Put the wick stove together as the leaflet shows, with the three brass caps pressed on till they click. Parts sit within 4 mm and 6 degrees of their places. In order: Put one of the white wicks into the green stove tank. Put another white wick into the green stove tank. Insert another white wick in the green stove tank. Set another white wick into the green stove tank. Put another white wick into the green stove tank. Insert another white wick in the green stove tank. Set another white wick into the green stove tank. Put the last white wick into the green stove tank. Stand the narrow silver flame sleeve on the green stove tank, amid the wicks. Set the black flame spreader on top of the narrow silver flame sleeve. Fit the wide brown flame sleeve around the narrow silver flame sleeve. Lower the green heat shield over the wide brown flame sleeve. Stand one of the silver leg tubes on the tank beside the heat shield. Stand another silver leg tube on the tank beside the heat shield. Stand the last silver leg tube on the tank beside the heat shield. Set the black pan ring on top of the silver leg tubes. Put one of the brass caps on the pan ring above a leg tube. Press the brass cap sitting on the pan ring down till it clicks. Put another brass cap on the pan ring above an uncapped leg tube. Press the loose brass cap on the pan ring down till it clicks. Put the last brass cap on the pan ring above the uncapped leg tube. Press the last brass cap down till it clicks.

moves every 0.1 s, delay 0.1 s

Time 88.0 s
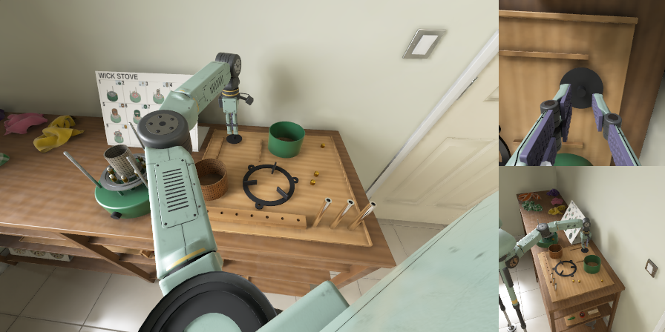C546 R481608412500600500505500600026e454557326 E472546

hold
hold
hold
R501508500
R501516500
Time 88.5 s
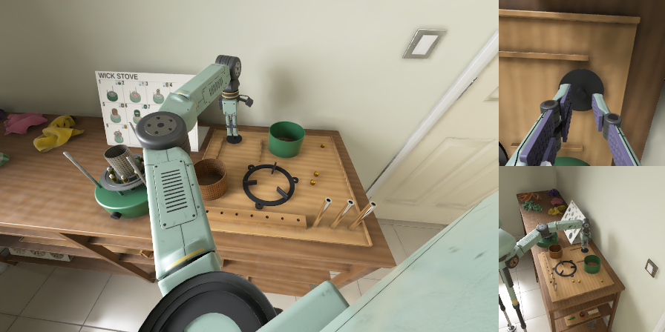C546 R481608412500600500505500600026e454558326 E472546

R500518500
R500513500500500500481
R500506500
R500502500
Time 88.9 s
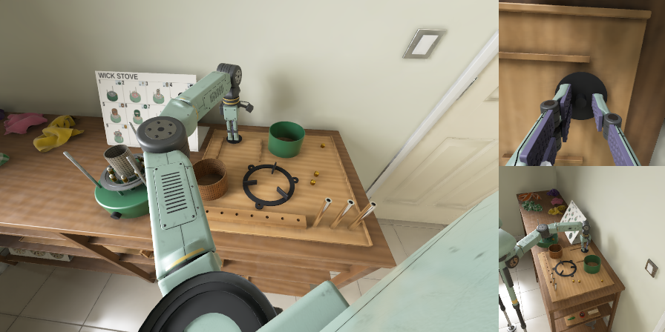C546 R481615412500600500505500600026e453560326 E472546

hold
hold
hold
hold
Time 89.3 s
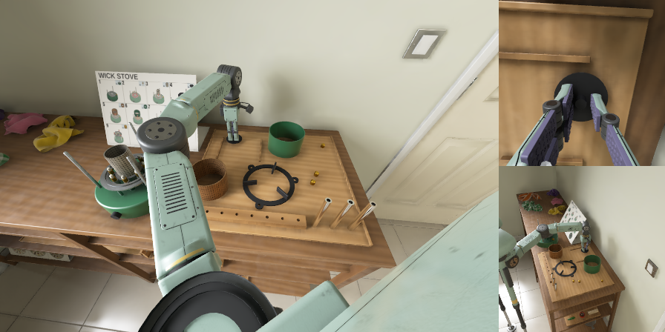C546 R481615412500600500505500600012e453560326 E472546

hold
hold
hold
R500498499
R498489499
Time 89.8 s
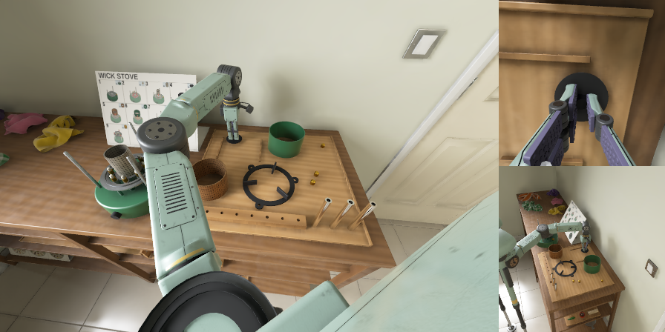C546 R481615412500600500505500600012e453560326 E472546

R495477497
R487462493
R479452488500499500500
R474448485
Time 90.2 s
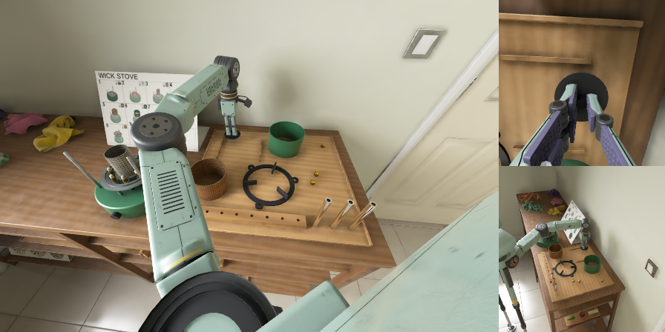C546 R477603410500600500505500600012e450553323 E472546

R472451483
R470453481
R468457478500499500500
R465463473
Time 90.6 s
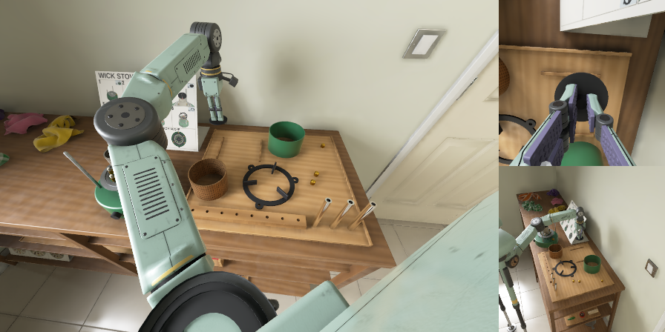C546 R462579400500600501504499600012e443543315 E472546

R461470468
R460480465
R458487462499499500500
R457493459
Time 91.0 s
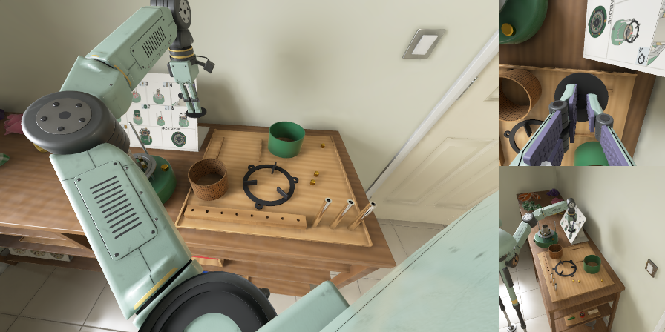C546 R445569385500600501503499600012e430537300 E472546

R458497458
R458499458e473497457
R457500458
R457499458499499500500
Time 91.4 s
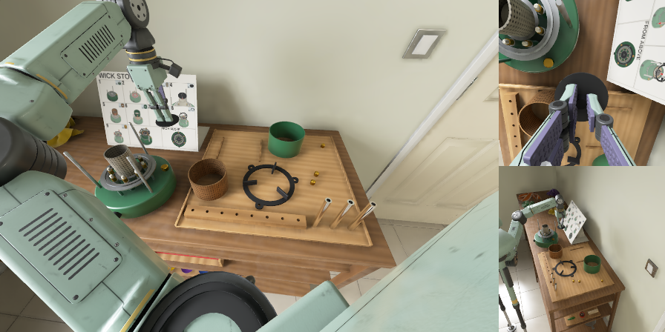C546 R429568369500600501502499600012e418536281 E472546

R458499459
R459499460
R462500463
R473502472
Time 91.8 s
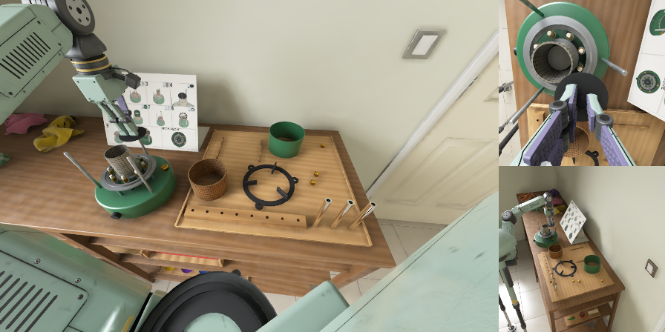C546 R410568350500600501501499600012e411538263 E472546

R483504483500499500500
R491509492
R498511498
R500508500
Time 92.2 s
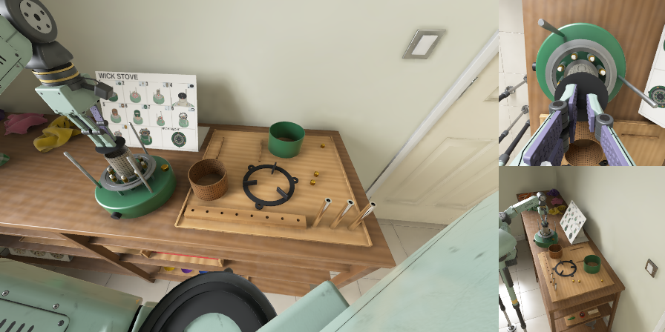C546 R404571344500600501501499600012e410540258 E472546

hold
hold
hold
R500501501
R501503502
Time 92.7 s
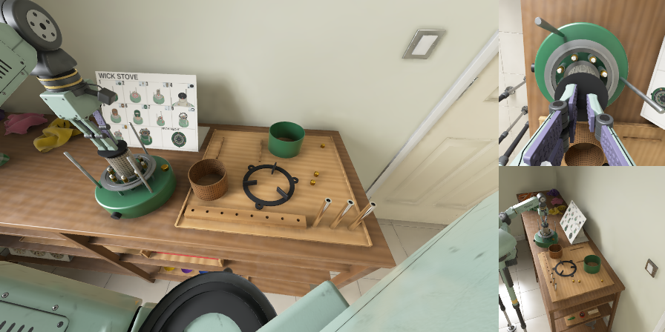C546 R404572344500600501501499600012e409541258 E472546

R501504502499500501500
R500505501
R500505500500500500500
R500505499
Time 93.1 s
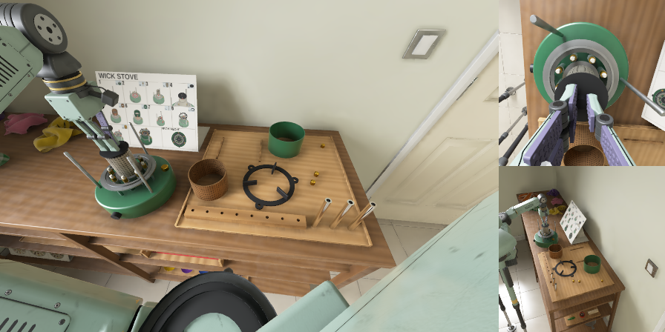C546 R404574344499600500501500600012e409541259 E472546

R500503500
hold
R500500500
hold
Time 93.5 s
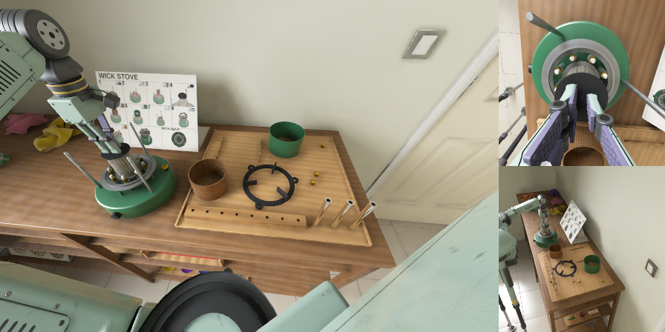C546 R404575344500600500501500600012e409542258 E472546

R500501500500500500510
hold
R500500500
hold
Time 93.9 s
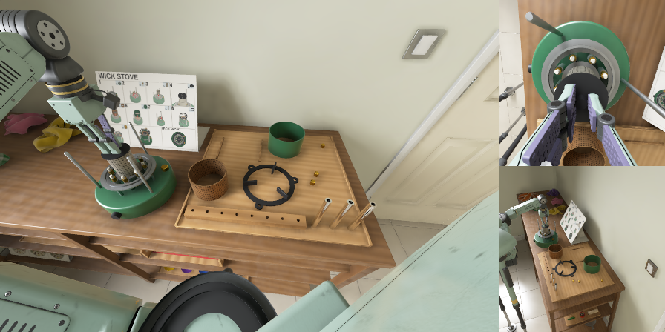C546 R404575344500600500501500600022e409542258 E472546

R500498500
R501491500
R505482500500500500496
R522479501
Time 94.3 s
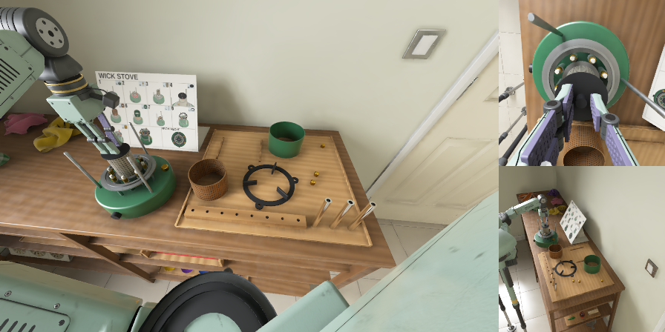C546 R405572344500600500501500600022e410540259 E472546

R540483502500501500500
R550496498
R554511492500501500500
R554521487e499500490
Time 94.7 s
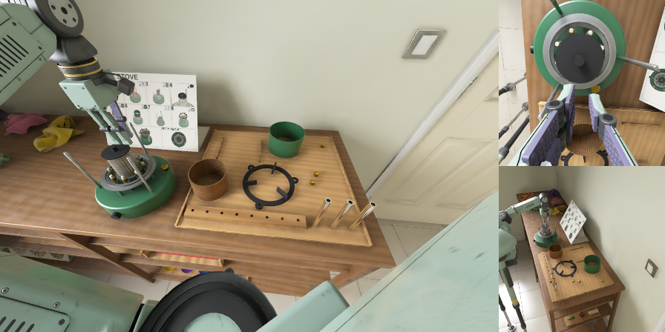C546 R425569343499600500502500600018e411537259 E472546

R551526485500501499500e498502491
R550530483e497504493
R549531483500501499500e497505497
R547530483500501499500e498504501
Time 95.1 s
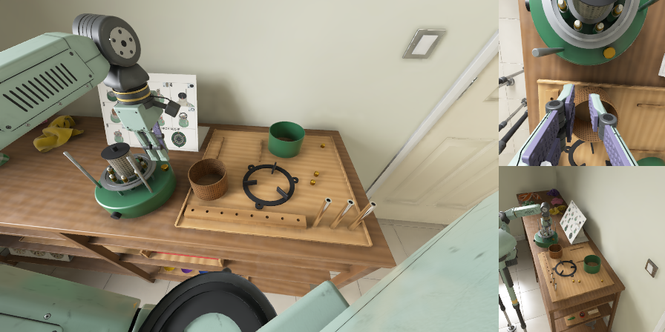C546 R447581336499600501503499600018e410537256 E472546

R544529484e496510507
R536524487499501498500e493519513
R525517492e495517512
R512513496500501499500
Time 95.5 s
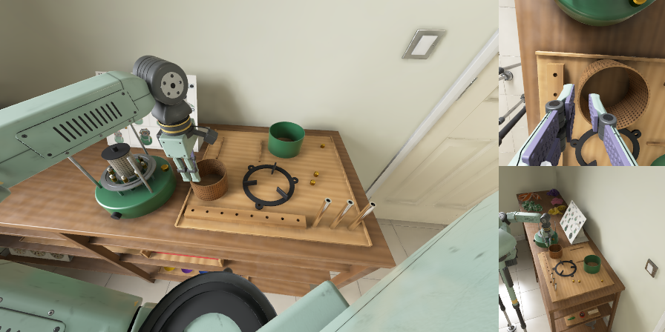C546 R462591331500600500504500600018e409543260 E472546

R504512498
R501508499
hold
R500500501
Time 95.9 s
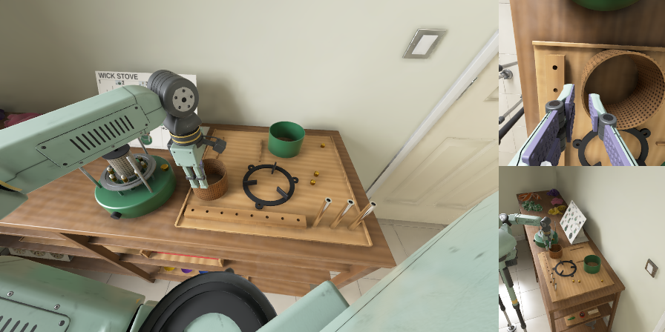C546 R464595331500600500505500600018e408544260 E472546

hold
hold
R499506500
R499513501
R500519501
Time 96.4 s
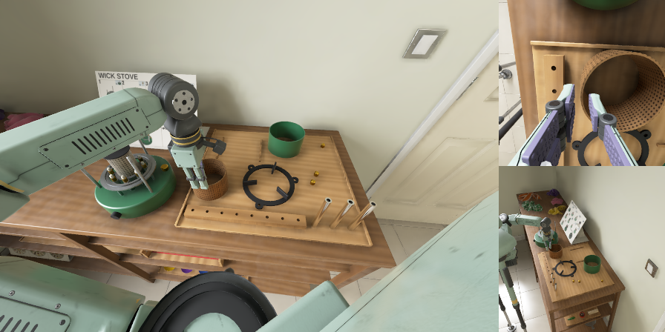C546 R464599331500600500505500600018e408545260 E472546

R501523500
R500519500
R499512500500500500482
R500506499
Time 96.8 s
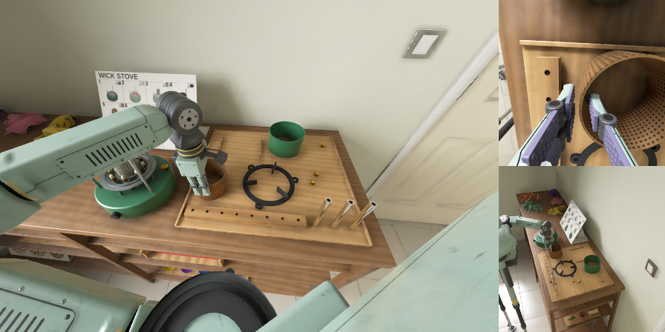C546 R464606331500600500505500600017e407549261 E472546

hold
hold
hold
hold
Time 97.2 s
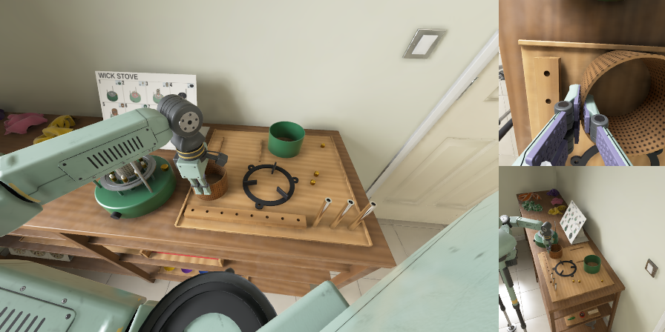C546 R464606331500600500505500600003e407549261 E472546

R500498501
R499488501
R496476500500499500500
R487460499
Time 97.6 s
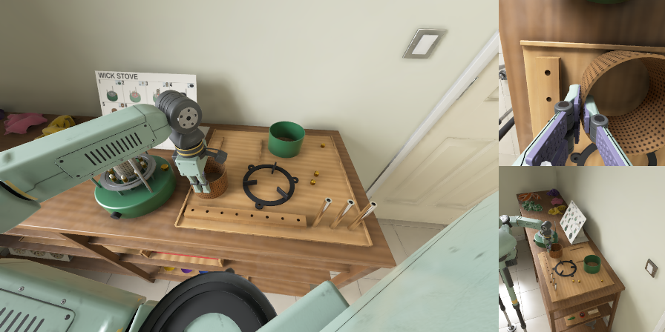C546 R462599331500600500504500600003e407547260 E472546

R478448499500498500500
R472445499500497500500
R469445499
R468446499500498501500
